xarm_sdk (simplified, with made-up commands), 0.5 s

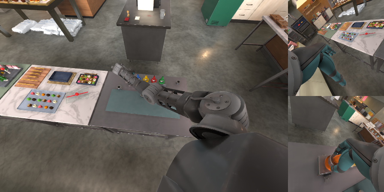R 617 -513 82, 1 -1 -100, -18 -98 1, 38, tips 13 19 124, 24 72 125, 6 71 125, -10 42 56. L 553 292 437, 0 0 -100, -100 0 0, 96, tips 15 12 123, 21 -106 124, 4 -106 125, -13 -107 122. Base. Head -60 62. Camera 192 -56 819, 24 -41 -88, -86 -50 0
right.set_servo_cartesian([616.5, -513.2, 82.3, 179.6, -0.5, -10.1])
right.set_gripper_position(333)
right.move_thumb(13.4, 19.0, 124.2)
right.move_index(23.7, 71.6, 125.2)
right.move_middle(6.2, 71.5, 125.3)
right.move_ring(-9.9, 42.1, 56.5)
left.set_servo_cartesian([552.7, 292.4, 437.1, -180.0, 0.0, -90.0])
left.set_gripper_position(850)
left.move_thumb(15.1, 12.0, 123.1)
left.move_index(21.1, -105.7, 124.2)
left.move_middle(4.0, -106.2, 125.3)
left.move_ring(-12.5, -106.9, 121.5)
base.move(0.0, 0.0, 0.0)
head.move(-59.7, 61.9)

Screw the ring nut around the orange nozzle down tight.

right.set_servo_cartesian([617.2, -512.6, 82.3, 179.5, 0.0, -6.4])
right.set_gripper_position(341)
right.move_thumb(13.7, 16.8, 124.2)
right.move_index(23.7, 73.9, 125.3)
right.move_middle(6.1, 73.5, 125.3)
right.move_ring(-9.9, 41.9, 56.7)
left.set_servo_cartesian([552.8, 292.4, 437.3, -180.0, 0.0, -90.0])
base.move(0.1, -0.1, 0.0)
